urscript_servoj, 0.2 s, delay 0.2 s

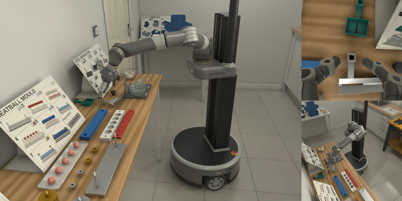R joints -62 68 -72 76 40 62 87, 772 242 950, 42 -15 -89, -33 -94 0, 47, tips 0 -37 176, 30 125 157, 0 34 178, -30 125 157. Torso joints 733. Base. Camera 661 1611 1556, -12 -89 -45, -99 15 -5
servoj([-1.0804, 1.1801, -1.2523, 1.3275, 0.7036, 1.0827, 1.5199])
rq_move(176)
set_thumb([0.000, -0.037, 0.176])
set_index([0.030, 0.125, 0.157])
set_middle([0.000, 0.034, 0.178])
set_ring([-0.030, 0.125, 0.157])
set_torso([0.733])
set_base([0.000, 0.000, 0.0000])

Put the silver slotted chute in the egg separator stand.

servoj([-1.0535, 1.2229, -1.2160, 1.3176, 0.7506, 1.0280, 1.5295])
rq_move(231)
set_thumb([0.000, -0.019, 0.176])
set_middle([0.000, 0.016, 0.178])
